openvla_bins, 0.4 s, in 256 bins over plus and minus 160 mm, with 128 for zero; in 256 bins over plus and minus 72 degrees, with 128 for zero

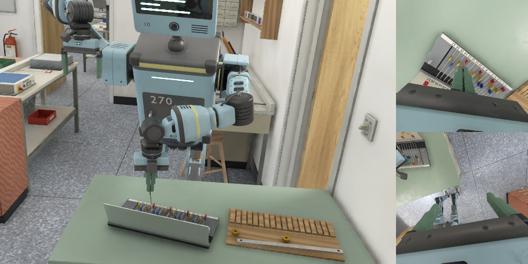R -410 -208 1334, -8 93 35, -99 -11 7, 110. L -162 188 1275, -8 94 35, 98 1 19, 2. Base. Camera 1477, 8 -93 -35

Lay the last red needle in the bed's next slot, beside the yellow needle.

128 128 128 128 128 128 255 94 143 142 125 164 142 0 128 128 128
